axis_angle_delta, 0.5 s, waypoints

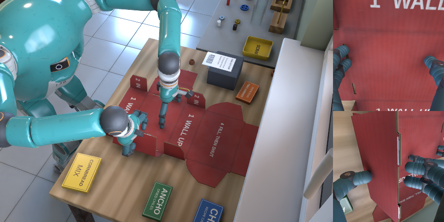R 598 -154 100, -8 44 -89, -17 88 45, 45, tips 0 -32 130, 12 30 130, -12 30 130. L 592 40 17, 1 0 -100, 18 -98 0, 117, tips 0 66 146, 12 -68 146, -12 -67 146. Base. Camera 1011 -631 1000, -34 53 -78, 84 54 0

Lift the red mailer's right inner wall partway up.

right position: -1.0 6.0 1.5; rotation: 0.20 0.97 0.15 0.2; gripper: 4.3; thumb: 0.0 0.2 -0.1; index: 0.0 0.0 0.0; middle: 0.0 -0.1 0.0
left position: 0.0 0.2 -1.8; rotation: -0.52 0.82 0.22 0.5; gripper: 11.4; thumb: 0.0 -0.1 0.0; index: 0.0 0.3 0.0; middle: 0.0 0.2 0.1
base: 0.0 0.0 0.0
